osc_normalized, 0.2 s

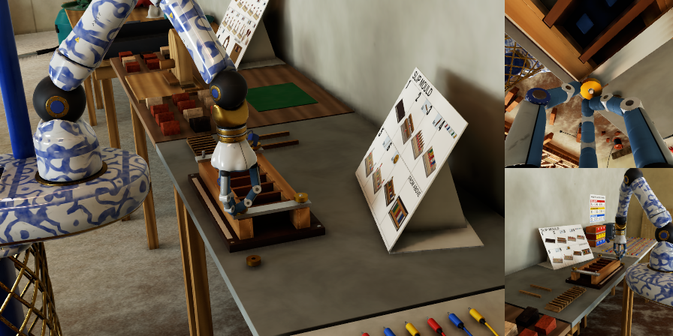R 403 -208 947, -1 0 -100, 43 -90 0, 15, tips 0 -20 147, -4 12 138, -13 6 145. Base. Camera 256 -1726 1638, 11 92 -37, 99 -15 -7

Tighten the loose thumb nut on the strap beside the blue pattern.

[0.000, 0.000, 0.000, 0.000, 0.000, 0.000, 0.73, 0.000, -0.023, 0.005, 0.003, 0.019, 0.007, -0.016, 0.007, 0.002, 0.003, 0.000, 0.001]
